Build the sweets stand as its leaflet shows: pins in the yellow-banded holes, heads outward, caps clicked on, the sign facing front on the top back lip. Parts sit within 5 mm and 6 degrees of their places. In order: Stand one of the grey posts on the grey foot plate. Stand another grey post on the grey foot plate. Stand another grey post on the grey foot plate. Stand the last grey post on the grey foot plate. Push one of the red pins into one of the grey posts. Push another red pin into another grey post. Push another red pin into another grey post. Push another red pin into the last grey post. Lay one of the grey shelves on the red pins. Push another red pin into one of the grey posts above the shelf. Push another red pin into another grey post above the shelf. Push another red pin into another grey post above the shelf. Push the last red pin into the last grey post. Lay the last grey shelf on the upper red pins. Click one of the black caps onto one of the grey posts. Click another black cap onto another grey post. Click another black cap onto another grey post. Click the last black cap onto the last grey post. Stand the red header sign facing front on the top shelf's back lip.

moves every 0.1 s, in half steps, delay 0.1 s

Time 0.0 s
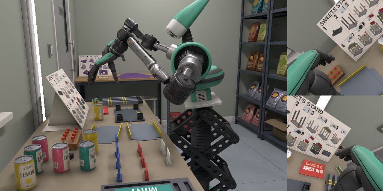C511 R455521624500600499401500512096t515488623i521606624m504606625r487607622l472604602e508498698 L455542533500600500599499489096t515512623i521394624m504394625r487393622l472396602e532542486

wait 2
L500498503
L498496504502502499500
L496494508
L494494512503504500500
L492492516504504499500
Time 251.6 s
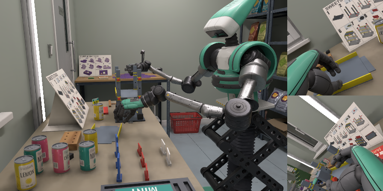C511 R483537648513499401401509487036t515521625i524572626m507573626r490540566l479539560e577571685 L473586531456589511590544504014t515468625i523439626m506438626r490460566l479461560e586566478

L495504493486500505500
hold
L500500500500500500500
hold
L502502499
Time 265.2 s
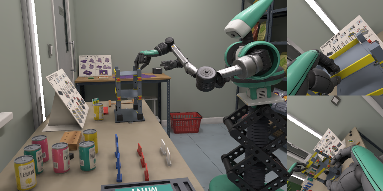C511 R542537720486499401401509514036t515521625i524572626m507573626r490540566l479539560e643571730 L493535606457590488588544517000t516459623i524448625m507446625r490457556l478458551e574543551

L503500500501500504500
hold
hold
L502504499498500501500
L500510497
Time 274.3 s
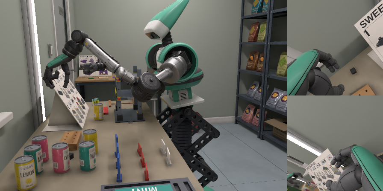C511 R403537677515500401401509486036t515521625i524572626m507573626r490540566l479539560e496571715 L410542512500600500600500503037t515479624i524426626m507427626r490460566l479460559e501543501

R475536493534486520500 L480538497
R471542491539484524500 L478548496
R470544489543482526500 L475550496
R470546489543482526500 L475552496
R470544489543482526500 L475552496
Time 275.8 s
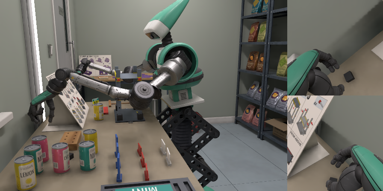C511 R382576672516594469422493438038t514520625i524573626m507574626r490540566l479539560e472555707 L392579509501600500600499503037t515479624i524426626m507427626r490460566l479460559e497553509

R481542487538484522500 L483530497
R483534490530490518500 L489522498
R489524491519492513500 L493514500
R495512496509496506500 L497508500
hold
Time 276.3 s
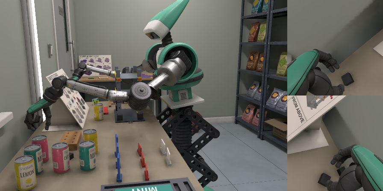C511 R377586670501600499431500427038t514520625i524573626m507574626r490540566l479539560e471555704 L388586509500600500600500503037t515479624i524426626m507427626r490460566l479460559e495554512

hold
hold
R504520509t501501500m499499500 L501520502i500501500
R506540515501500502500 L501540504503502500500
R505544514 L501544504
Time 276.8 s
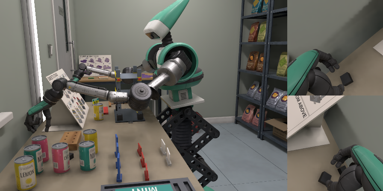C511 R377589671501600500431501427038t515521625i524573626m506573626r490540566l479539560e471556704 L388590509500600500600500503037t515479624i524427626m507427626r490460566l479460559e495555512

R503536508t500503500i500495500m500496500 L500534503500500500500t500496500i500504500m500504500
R502528503498500501500t500506500i500493500m500494500 L500526500t500495500i500506500m500506500
R500522500i500493500m500494500 L500522500t500495500i500507500m500506500
R500510500t500505500i500493500m500494500 Lt500495500i500507500m500506500
Rt500505500i500493500m500494500 L501504502t500496500i500507500m500506500
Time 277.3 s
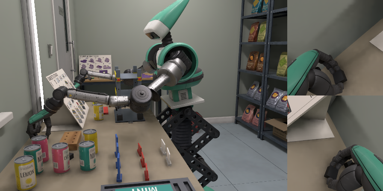C511 R377597673500600500431499427025t515526625i524566626m506567626r490540566l479539560e473559705 L388598509500600500600500502026t515475624i524434626m507433626r490460566l479460559e495558514

Rt500504499i499497499m500498499 Lt500499500i500502500m500501500
R500500500t501513496i499494497m500495497r500500498l500500498 L500498500t501491498i499505498m500503498r500500499
R500492500t502521494i498491497m500492496r500500497l501500497 L500490500t502482495i498508497m499507497r500500497l500500497
R500478500t502522493i498489497m500490496 L500478500t502477492i498511496m499510495
R500462500t502522493i498488497r500500497l501501497 L502462499t502478493m499510496r500500497
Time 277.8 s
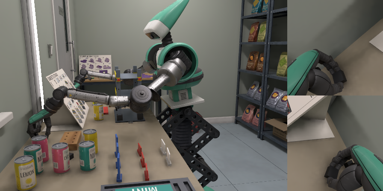C511 R377596673500600500431500427022t515528624i524564626m506565625r490540563l479539558e473559705 L388597509500600500600500502022t515473624i524436626m506435625r490460564l479460557e495558514

R502454499r500500497 L502454499t502478493i498513496m500511496r500500497l501499498
R500456500r500500497l500500498 L500456500l501499498
R501466502r500500497l500500498 L500466500r500500497l501499498
R500480500 L500480500i499512496l500500498
R500492500r500501498l500501498 Lr500499497l500500498
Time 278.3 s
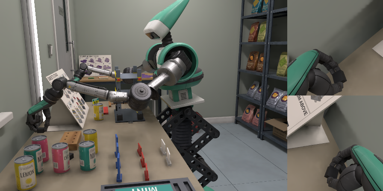C511 R377587673499600500431499427021t515528624i524564626m506565625r491540559l479540554e472556705 L388587509500600500600500502021t515473624i524437626m507436625r490460560l479459554e495555512

hold
Ll500499498
R500496500r499501498l500501498 L500494500
R500484500 L500468500r499499499
R502468499 L500436500
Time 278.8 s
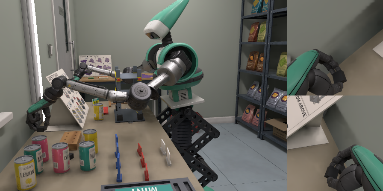C511 R377586673500600500431500427021t515528624i524564626m506565625r490541557l478541552e472556705 L388586509500600500600500502021t515473624i525437626m507436625r490459557l478459551e494555512

R501450502r500502499 L502410499
R501442502 L503396500r500499499e484454492
R501440502 L503392500
R502442499 L500394500
R500450500 L500400500
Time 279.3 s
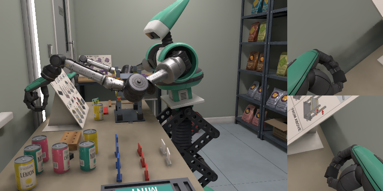C511 R377573673499600500431499427021t515528624i524564626m506565625r490543555l478541551e470552706 L388561509500600500600500503021t515473624i525437626m507436625r490458556l478458551e491545511

R500460500e491478501 L500406500
R500470500e492480503 L500426500
R500476500 L501448502
L500476500
R500494500 L500492500
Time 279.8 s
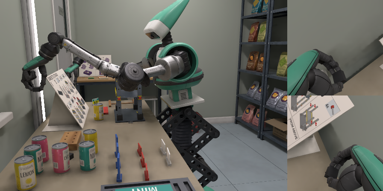C511 R377564673500600500431499427021t515528624i524564626m506565625r490543555l478541551e468547706 L388542509500600500600500503021t515473624i525437626m507436625r490458556l478458551e486534513

hold
hold
L502498499 B499500500
B494499500
B484497500
B471495500
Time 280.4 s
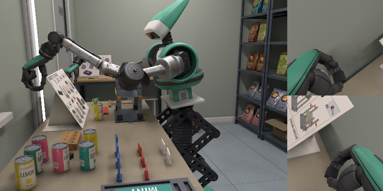C511 R378564673500600500431500427021t515528624i524564626m506565625r490543555l478541551e468547706 L389542509501600500600499503021t515473624i525437626m507436625r490458556l478458551e486533513

R510494503 B459494499
B450492499
B443491499
Lt504478493r500499500 B437490499
B434490499
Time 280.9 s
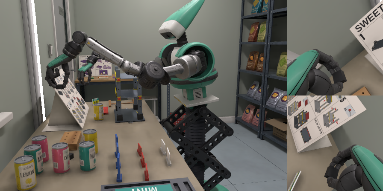C511 R402564681500600500431499427021t515528624i524564626m506565625r490543555l478541551e490547713 L413542517500600500600500502021t515473624i525437626m507436625r490458556l478458551e507533520

B434489499
B435489499
B438490499
B444491499
B453493499
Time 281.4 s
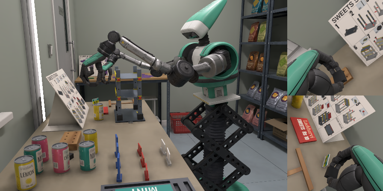C511 R436564692499600500431499428021t515528624i524564626m506565625r490543555l478541551e523547724 L445541528500600500600500502021t516473624i525437626m507436625r490457556l478458551e540533531

B463494499
B474496500
B486497500
hold
hold
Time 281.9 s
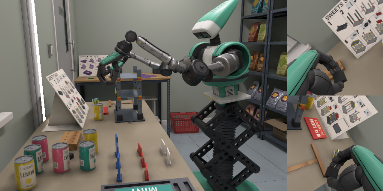C511 R451563697499600500431499428021t515528624i524564626m506565625r490543555l478541551e541547729 L460541533500600500600500502021t516473624i525437626m507436625r490457556l478458551e557533536

Lt501477493m499509496
hold
hold
hold
hold
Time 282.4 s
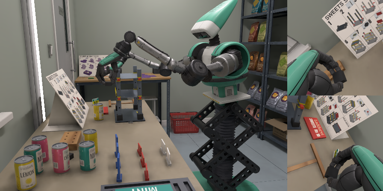C511 R450564697499600500431499428021t515528624i524564626m506565625r490543555l478541551e540547729 L459541533500600500600500502021t515473624i525437626m507436625r490457556l478458551e556533536

hold
hold
hold
R524478485498506501500 L507476527503496505500
R546458472494510502500 L512454555509494509500
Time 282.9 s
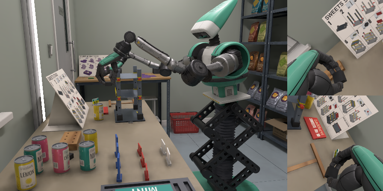C511 R450564697500600500430499428021t515528624i524564626m506565625r490543555l478541551e540547729 L459541533500600501600500502021t515473624i525437626m507436625r490457556l478458551e556533536

R564442462491514501500 L519440578512492513500
R570436457491516501500 L521438588513490515500
R572432453491518501500 L522446597514488517500
R571434452491518501500 L522460603516488516500
R572434453490516500500 L522474603516490516500
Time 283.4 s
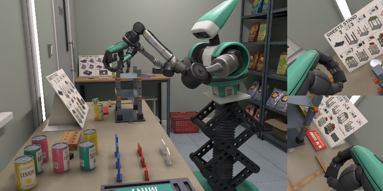C511 R466548685496600493421493439021t515528624i524564626m506565625r490543555l478541551e547549736 L463527556486598511598513512021t515473624i525437626m507436625r490457556l478458551e557537537

R571434452490516500500 L521486595515490514500
R569434448490518500500 L519494578514492512500
R566436441491520501500 L514498554509494509500
R554444427488524501500 L507500527505498504500
R540454415485526503500 L501500509
